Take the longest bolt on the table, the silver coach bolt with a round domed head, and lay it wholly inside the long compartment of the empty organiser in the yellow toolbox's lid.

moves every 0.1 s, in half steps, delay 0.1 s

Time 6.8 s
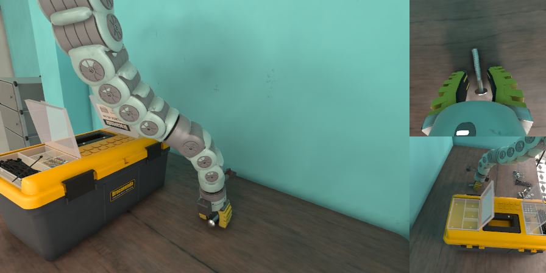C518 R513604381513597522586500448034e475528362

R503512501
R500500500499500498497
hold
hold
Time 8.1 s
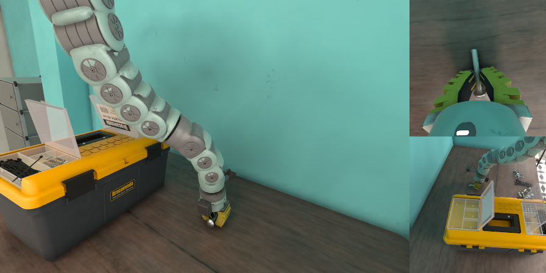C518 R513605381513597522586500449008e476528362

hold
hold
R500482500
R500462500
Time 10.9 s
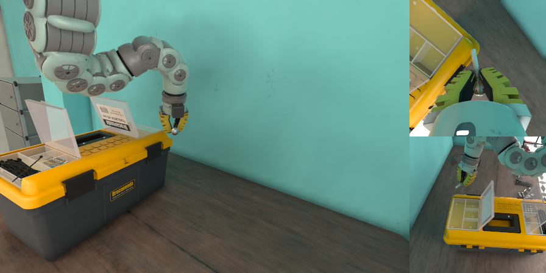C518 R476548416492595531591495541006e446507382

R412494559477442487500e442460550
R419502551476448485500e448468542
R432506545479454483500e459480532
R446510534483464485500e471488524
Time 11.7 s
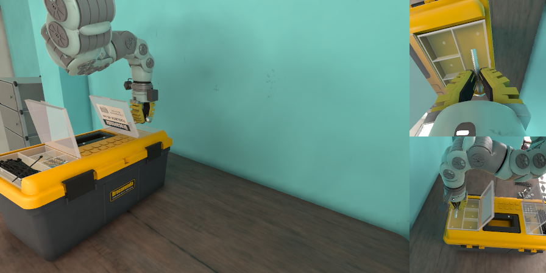C518 R449548434499600501550499586006e430497398

hold
hold
hold
hold
R501504502
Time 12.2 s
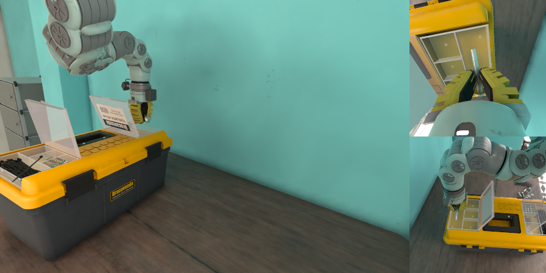C518 R448548434500600500548500588006e429497398

R501508502
R501510502
R501510502
R501510502
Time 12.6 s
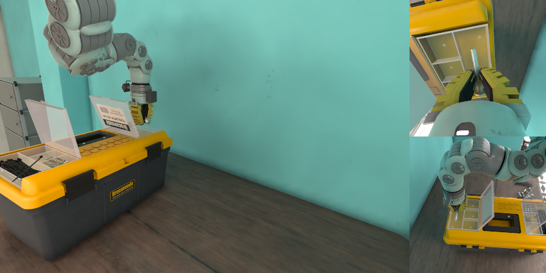C518 R448550434500600500548500587006e430498398

R501510502
R500512500
R500512500
R500510500
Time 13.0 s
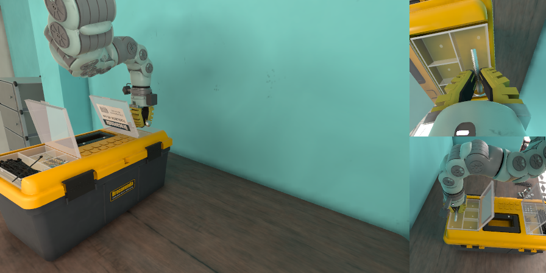C518 R449552435500600500548500587006e430499398

R500510500
R500510500
R500510500
R501510502
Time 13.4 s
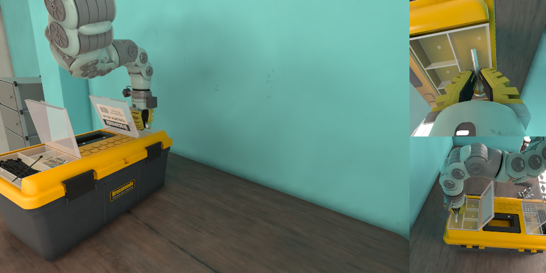C518 R448555435500600500548500588006e431500398

R500498500
hold
hold
hold
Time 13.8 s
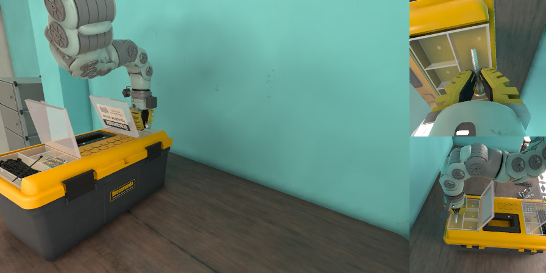C518 R448555435500600500548500587006e431500398

hold
hold
R500500500500500500514
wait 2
R501502502
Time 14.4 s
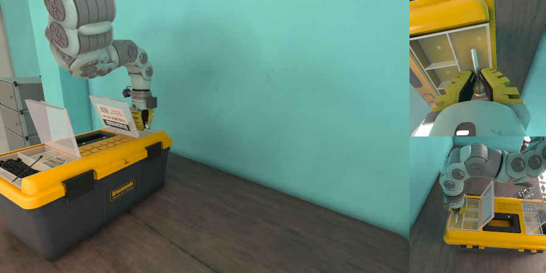C518 R448555434500600500548500587010e431500398

hold
hold
R498500497498500501508
R498486497
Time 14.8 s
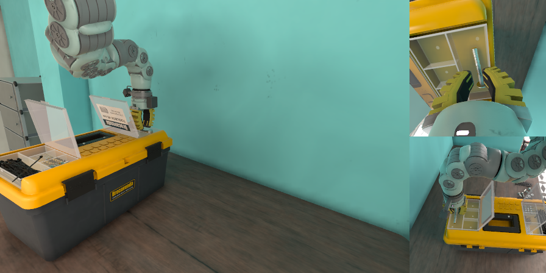C518 R449554435500600501548499587019e431500398

R497466495498500501516
R499444498
R498430501500500500510
R499428503
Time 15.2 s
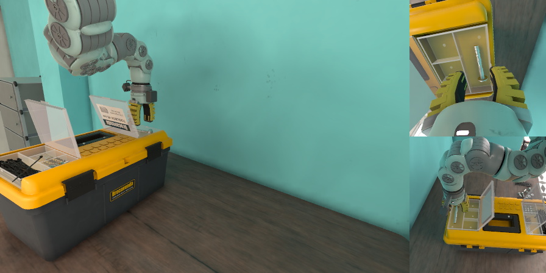C518 R448550434500600500549500587043e430497399

R498432501
R499448498
R501464502
R503482501
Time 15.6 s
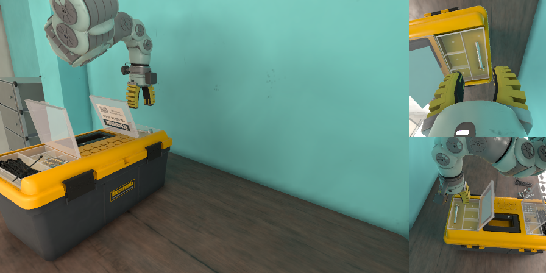C518 R448534435500600500548500587051e427488401

hold
hold
hold
hold
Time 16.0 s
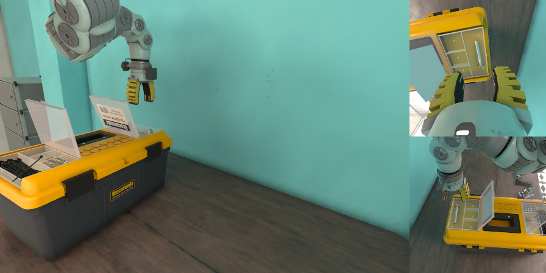C518 R449532435500600500549500587051e427486402

hold
hold
hold
hold
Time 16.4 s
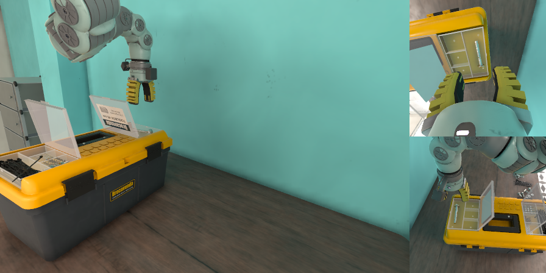C518 R449532435500600500549500587051e427486402

hold
hold
hold
hold
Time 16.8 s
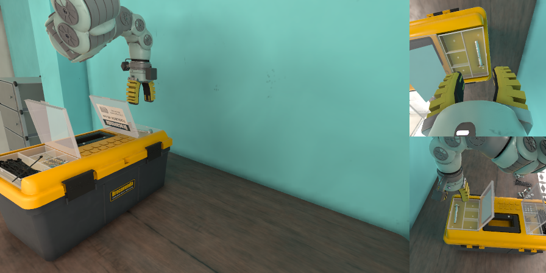C518 R449532435500600500549500587051e427486402

done
